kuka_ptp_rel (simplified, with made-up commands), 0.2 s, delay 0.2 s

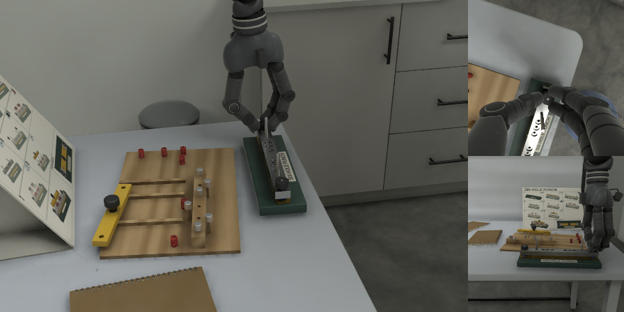R joints 111 24 -118 102 -72 19 -49, 741 -97 64, -8 -6 -99, -82 -57 10, 7, tips 0 -16 176, 15 13 177, -15 15 177. Torso joints 451. Camera 504 907 553, 25 -84 -48, -96 -26 -3

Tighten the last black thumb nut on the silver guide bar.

PTP_REL {A1 -0.38, A2 0.44, A3 0.49, A4 -0.18, A5 -0.10, A6 0.14, A7 5.40}
GRIP(0.0)
